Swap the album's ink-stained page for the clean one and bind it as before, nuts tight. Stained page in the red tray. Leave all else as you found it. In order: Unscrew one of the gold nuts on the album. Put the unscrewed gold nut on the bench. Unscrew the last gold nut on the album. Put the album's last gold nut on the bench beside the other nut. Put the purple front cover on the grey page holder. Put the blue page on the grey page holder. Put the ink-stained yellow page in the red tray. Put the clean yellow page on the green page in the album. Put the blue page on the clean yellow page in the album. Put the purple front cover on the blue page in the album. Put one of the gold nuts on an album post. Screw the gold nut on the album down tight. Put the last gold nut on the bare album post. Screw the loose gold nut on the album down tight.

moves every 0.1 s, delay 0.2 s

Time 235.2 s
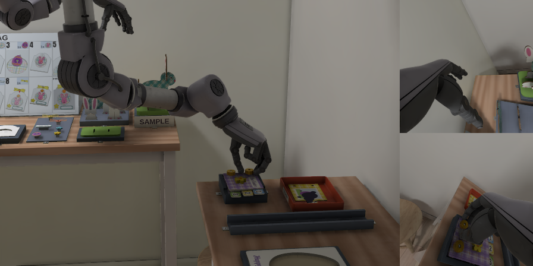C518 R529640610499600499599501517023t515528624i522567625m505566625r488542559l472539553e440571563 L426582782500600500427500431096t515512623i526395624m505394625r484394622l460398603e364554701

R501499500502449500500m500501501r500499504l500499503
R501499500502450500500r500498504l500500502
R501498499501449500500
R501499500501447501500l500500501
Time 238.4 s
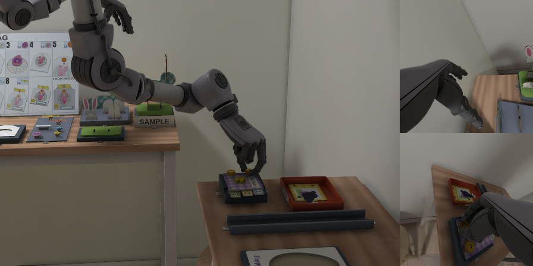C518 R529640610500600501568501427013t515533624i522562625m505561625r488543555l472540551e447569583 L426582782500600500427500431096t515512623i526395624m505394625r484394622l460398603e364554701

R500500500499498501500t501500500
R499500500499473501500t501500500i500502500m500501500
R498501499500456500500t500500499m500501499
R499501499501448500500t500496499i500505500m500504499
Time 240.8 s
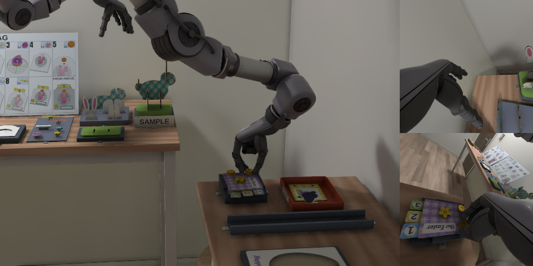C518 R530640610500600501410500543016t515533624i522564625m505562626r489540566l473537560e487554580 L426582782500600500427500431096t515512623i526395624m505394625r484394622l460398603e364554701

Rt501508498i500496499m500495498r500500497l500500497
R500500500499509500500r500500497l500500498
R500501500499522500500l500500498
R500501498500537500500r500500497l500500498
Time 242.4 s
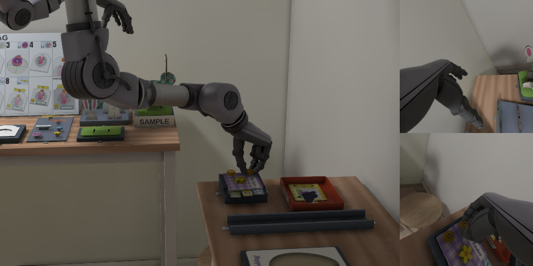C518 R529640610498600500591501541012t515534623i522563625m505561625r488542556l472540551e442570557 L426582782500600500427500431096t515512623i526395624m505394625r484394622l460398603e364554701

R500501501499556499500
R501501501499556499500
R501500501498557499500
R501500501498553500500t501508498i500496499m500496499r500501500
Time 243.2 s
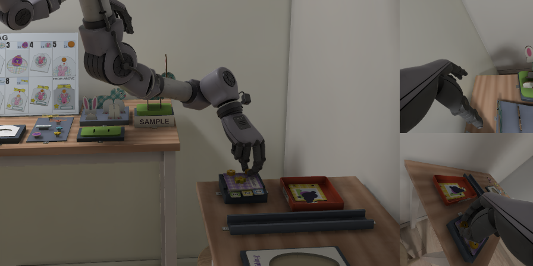C518 R529640610500600500552500414015t515532624i522562625m505561625r488543556l472540551e452568588 L426582782500600500427500431096t515512623i526395624m505394625r484394622l460398603e364554701

R499501499500459500500t500500499i500502500m500501499
R499500499500448500500t500498500i500503500m500503500
R499500499500445500500t500498500i500502500
R500500499501444500500t500498500i500501500r500500501l500500501
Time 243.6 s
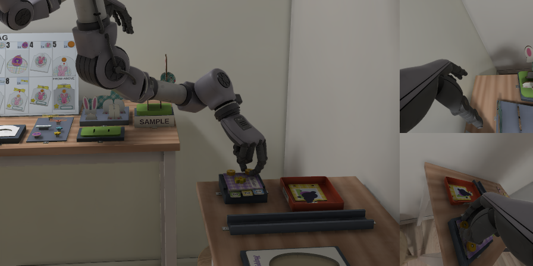C518 R529641610499600500587501451018t515531623i522565625m505563624r488542556l472540551e443570577 L426582782500600500427500431096t515512623i526395624m505394625r484394622l460398603e364554701

R500499499501444500500t500497500m500502500r500499505l500499504
R500499498501446500500t500498501r500499505l501498505
R500499499501447500500t500498501r500499506l500498505
R501499499501448500500i500501501r500499504
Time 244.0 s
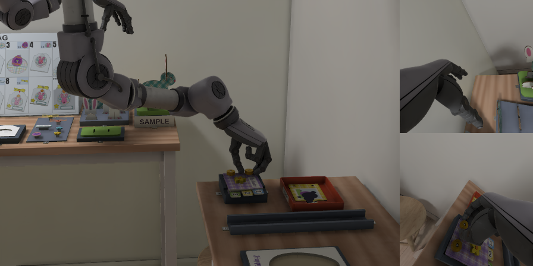C518 R529641610499600499596502528023t515528623i522566625m505566625r488541560l473539555e441571560 L426582782500600500427500431096t515512623i526395624m505394625r484394622l460398603e364554701

R501499500501449500500r500499504l500500502
R501499500502449500500l500500502
R501499500502447501500
R501499500501446501500
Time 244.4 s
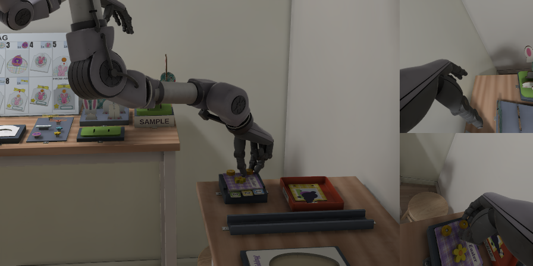C518 R529641609500600499550501586025t515527624i522567626m505566625r489540565l473538558e453567549 L426582782500600500427500431096t515512623i526395624m505394625r484394622l460398603e364554701

R502499500501444501500
R501499500501444501500
R502499501501443501500t500502500i500495499m500498500r500500501
R502499502501443501500t500504500m500496500
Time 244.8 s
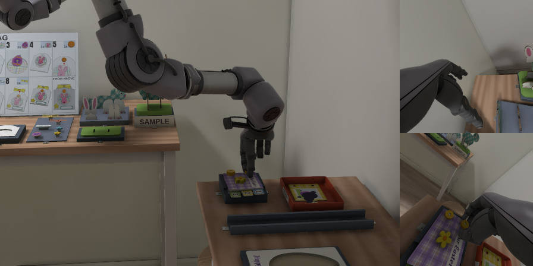C518 R529641609501600499473501596024t515528624i522567626m505566625r489540565l473538559e472562554 L426582781500600500427500431096t515512623i526395624m505394625r484394622l460398603e364554701

R500499500500449502500i500497499
R499499498499457502500t500503500m500496500
R498499495t500503500m500496500
R498500492498507501500t500503500i500495499m500496500
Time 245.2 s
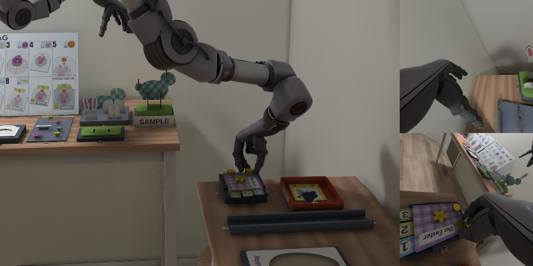C518 R530640612500600501415500553021t515531624i523571626m505562625r489540566l473538559e486555577 L426582782500600500427500431096t515512623i526395624m505394625r484394622l460398603e364554701

R498502491498532500500i499494499m500500499
R498503492499547500500t501507498i499491498m500499499r500501498l500500499
R498502496500553501500t502512496i499488497m500497498r500500497l500500497
R498500498500556501500r500500497
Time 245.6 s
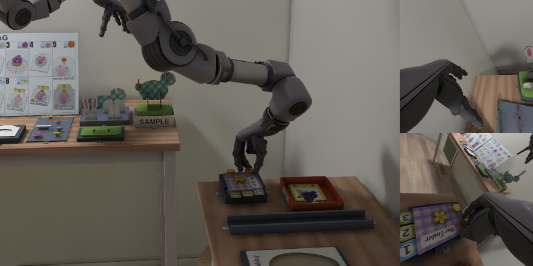C518 R530641610501600499439501580017t515533624i523570626m505561624r489540566l473538559e479560565 L426582782500600500427500431096t515512623i526395624m505394625r484394622l460398603e364554701

R498500499500557500500t501510497i499492498m500494498r500500497
R497500500500557499500m500494498r500500497l500500498
R497500501501556499500r500500497l500500498
R498499502501554499500r500500497l500500498
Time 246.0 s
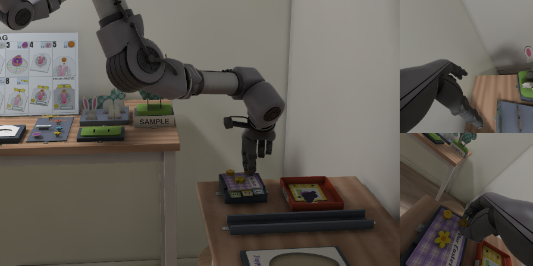C518 R530641609499600498517502598011t514536623i522565625m505559624r489540562l473538556e462565548 L426582781500600500427500431096t515512623i526395624m505394625r484394622l460398603e364554701

R499499502501553499500t502510497r500501497l500501498
R499499502501550499500
R499500502500551498500
R500500503499552499500t503511496i499492498r500501498l500501498
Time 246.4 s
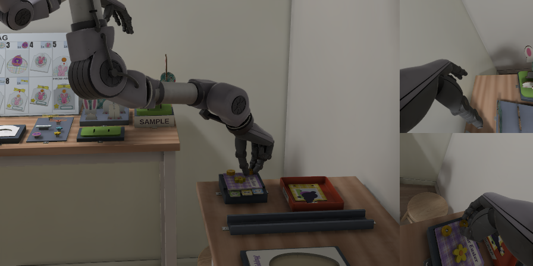C518 R529641609498600500581502559011t514536623i522565625m505558624r488541558l473538553e445569553 L426582782500600500427500431096t515512623i526395624m505394625r484394622l460398603e364554701

R500500503500552499500t502509497i499494499r500501499
R501500503500546498500t501504499i500498500m500499500l500500499
R501500503499538499500t500501500i500501500m500501500r500499501l500499501
R501500502499513500500t501500500i500502500
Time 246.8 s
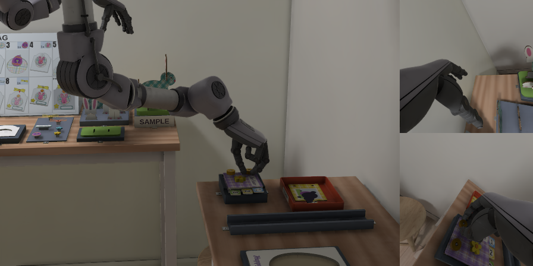C518 R529641610499600500600501491011t514535624i522564625m505557623r488542557l472539551e439571567 L426582781500600500427500431096t515512623i526395624m505394625r484394622l460398603e364554701

R501500501500486500500i500503500m500501500
R500500500501465500500t501500499m500502500l500500501
R501500500501454500500t501499499i500504500m500503500
R501500500501451500500t500498500m500504500
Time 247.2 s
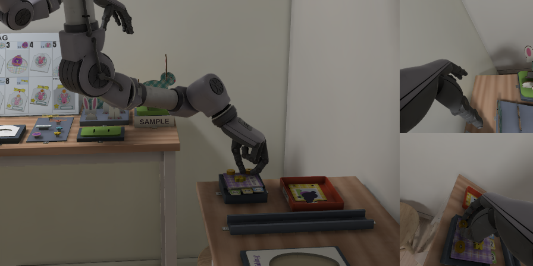C518 R529641610499600499600501502015t514533624i522567625m505559624r488541557l473538553e439571565 L426582781500600500427500431096t515512623i526395624m505394625r484394622l460398603e364554701

R501499499501450500500t500498500
R500499499501450500500i500499500
R500499499500450500500t500498500r500500501
R501499499500450500500t501497500i500498500m500503500r500499505l500499503
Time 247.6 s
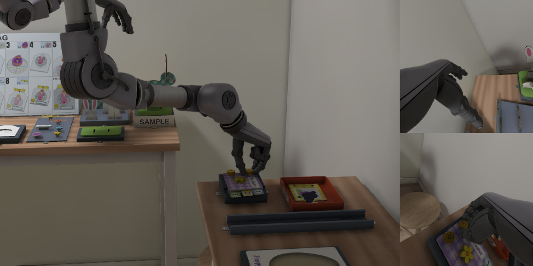C518 R529641610500600499573501568020t514531624i522569625m505563624r488541557l473538553e446569552 L426582782500600500427500431096t515512623i526395624m505394625r484394622l460398603e364554701

R501499500501449501500t501498501i500501500m500502501r500499508l500499506
R501500500501449502500t501503501i500498500m500498501
R501499500501449501500t500503500i499495500m500497501
R500499500500454501500t500504500i499491500m500496500
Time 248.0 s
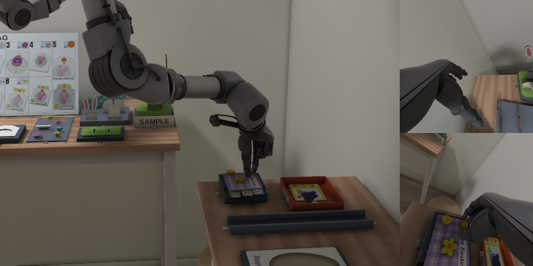C518 R529641609501600499508501600022t515529624i522568625m505565625r489540565l473537558e464564549 L426582781500600500427500431096t515512623i526395624m505394625r484394622l460398603e364554701

R500500500500463502500t500504500i500501500m500495500r500500501
R499500499500476502500
Rt500502499i500497499m500500499
R498501499499498501500t500507497i499493499m500498498r500501498l500500499
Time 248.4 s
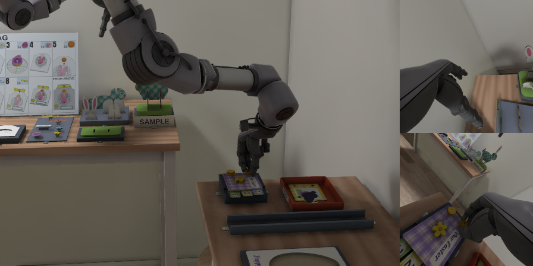C518 R530640610500600500455500590015t515533625i522566625m505560626r489540566l473537559e476561559 L426582782500600500427500431096t515512623i526395624m505394625r484394622l460398603e364554701

Rt501510496i499491498m500495497r500500497l500500497
R500500499t502512496i499492498m500494497r500500497
R500500499500502500500t502513496i499491498m500494498r500500497
R499500499500506500500t502514496m500494498r500500497l500500498
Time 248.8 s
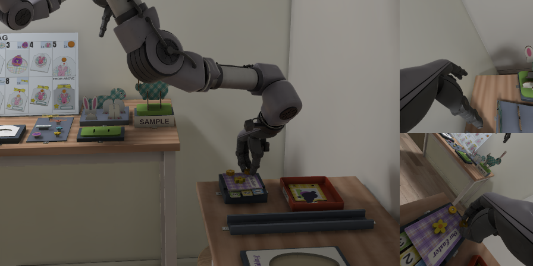C518 R530640610500600500454500589012t515534623i522564625m505560624r489540564l473537557e476561560 L426582782500600500427500431096t515512623i526395624m505394625r484394622l460398603e364554701

R499500499500512500500t502513496r500500497l500500498
R499501499500518500500t503515495i499490497m500493497r500500497l500500498
R499501499500521500500t503517493i499489496m500492496r500501497l500501498
R499500499500522500500t503519493i499488496r500501497l500501498
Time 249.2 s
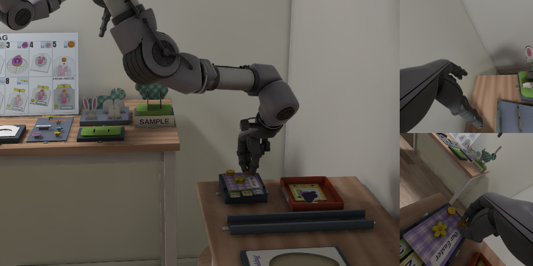C518 R530640610500600500469500595012t514535623i522563626m505559624r489540560l473537554e473562555 L426582782500600500427500431096t515512623i526395624m505394625r484394622l460398603e364554701

R499500499500523500500l500501498
R499500500499523500500r500501498
R499500500499522500500l500501499
R499500500500522499500
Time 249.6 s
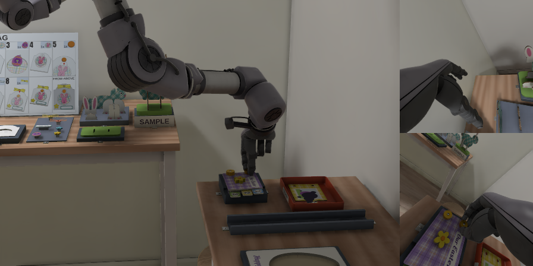C518 R529640609499600500501500600011t514535623i522563625m505559624r488541557l473539552e466564549 L426582782500600500427500431096t515512623i526395624m505394625r484394622l460398603e364554701

R499500500500522499500
R499500500500522500500t504518493r500501500l500501499
R499500501500522500500
R499500501500523500500
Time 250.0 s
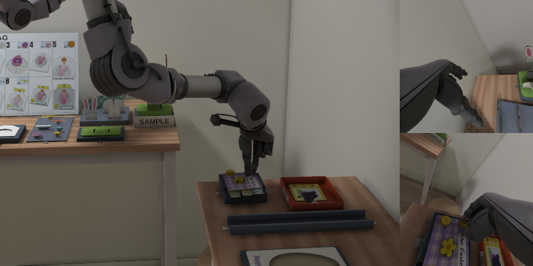C518 R529640609499600500533501595011t514535623i522563625m505559624r488542556l472539551e458566547 L426582782500600500427500431096t515512623i526395624m505394625r484394622l460398603e364554701

R499500501500523499500
R500500501500522499500
R500500501500522500500
R500500501500522500500
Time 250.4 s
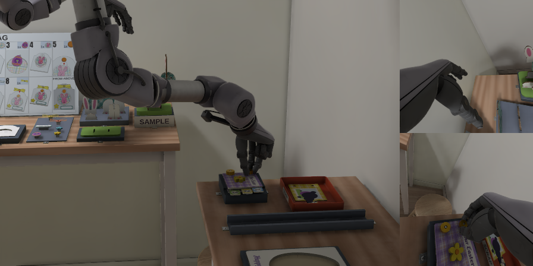C518 R529640609500600500562500579011t515535623i522563625m505558624r488543556l472540551e450568549 L426582782500600500427500431096t515512623i526395624m505394625r484394622l460398603e364554701

R499500501500522499500
R499500501499522499500
R500500501499522500500
R500500501500522500500m500494498
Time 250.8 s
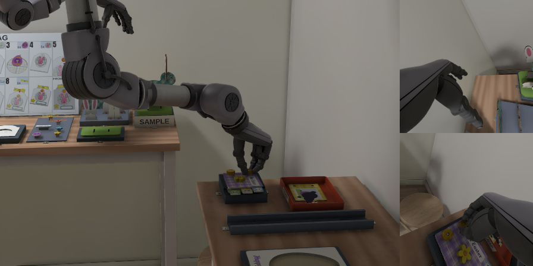C518 R529640610500600500584500555011t515535623i522563625m505558624r488543556l472540551e443570554 L426582781500600500427500431096t515512623i526395624m505394625r484394622l460398603e364554701

R500500501500522500500
R500500501500522500500
R501500502500522500500
R501500501499522500500
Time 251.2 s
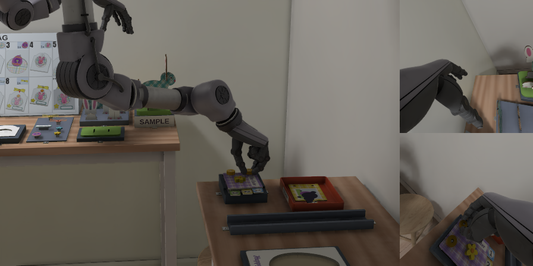C518 R529641610499600500597501526011t515535623i522563625m505559624r488543556l472540551e440571560 L426582782500600500427500431096t515512623i526395624m505394625r484394622l460398603e364554701

R500500501499522500500
R501500501500522499500
R501500502500522499500
R501500501499522500500
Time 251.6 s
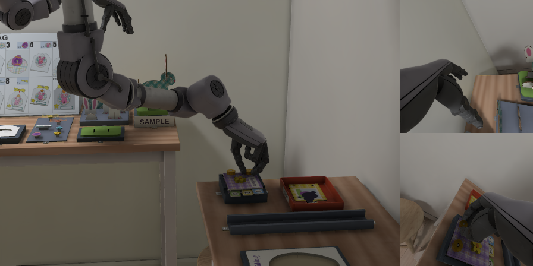C518 R529641610500600500600500493011t514535623i522563625m505558624r488543556l472540551e439571567 L426582782500600500427500431096t515512623i526395624m505394625r484394622l460398603e364554701

R501500502500522501500
R501500501500521500500
R501499501500516500500t507519493i499488496
hold
